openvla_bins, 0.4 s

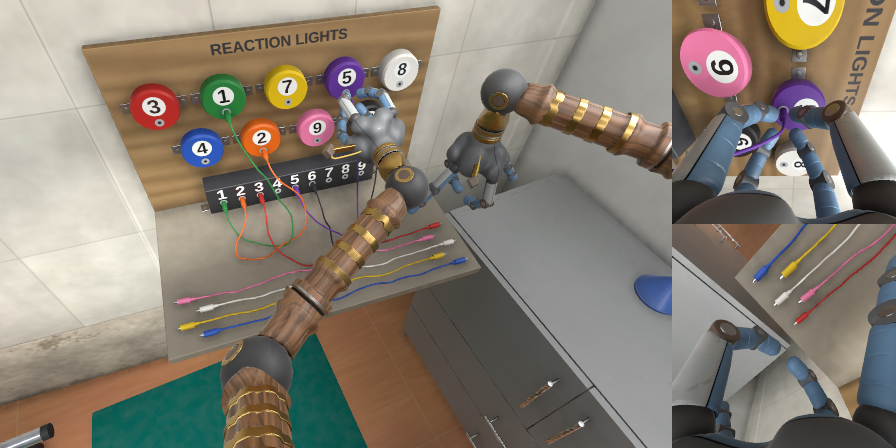R 302 -65 977, -4 65 76, -41 -71 58, 19, tips 0 -19 163, 143 0 160, 0 19 163, -145 0 158. L 41 -275 934, -33 -73 59, -63 -30 -71, 28, tips 0 24 179, 24 0 179, 0 -24 179, -24 0 179. Base. Camera 821, 4 -64 -77

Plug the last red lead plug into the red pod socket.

103 153 172 128 132 134 24 128 128 128 128 128 128 128 128 128 128 128 128 142 160 103 126 138 138 71 128 135 128 135 128 128 128 121 128 121 128 128 127 128 128
